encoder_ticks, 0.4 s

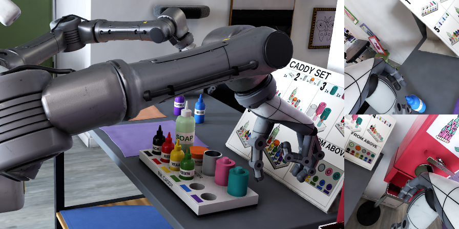R joints 58 122 -46 103 -75 65 -158, 467 -527 184, 0 0 -100, 97 -26 0, 56, tips 13 15 134, 25 86 135, 7 87 135, -11 44 71. L joints 88 64 -68 97 84 -65 31, 739 212 114, 0 0 -100, -91 42 0, 40, tips 14 -23 134, 25 -78 136, 7 -79 136, -11 -43 71. Torso joints 486. Base. Camera -56 -1136 525, 44 85 -31, 90 -44 6
2710,3439,1527,3216,1196,2790,250,56,13,15,134,25,86,135,7,87,135,-11,44,71,3048,2772,1278,3153,3001,1311,2403,40,14,-23,134,25,-78,136,7,-79,136,-11,-43,71,486,0,0,2048

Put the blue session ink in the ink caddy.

2710,3439,1527,3216,1196,2789,250,56,13,14,134,26,87,135,7,87,135,-11,44,70,3016,2772,1271,3168,2971,1337,2415,46,14,-20,134,25,-82,136,7,-82,136,-11,-43,71,486,0,0,2048
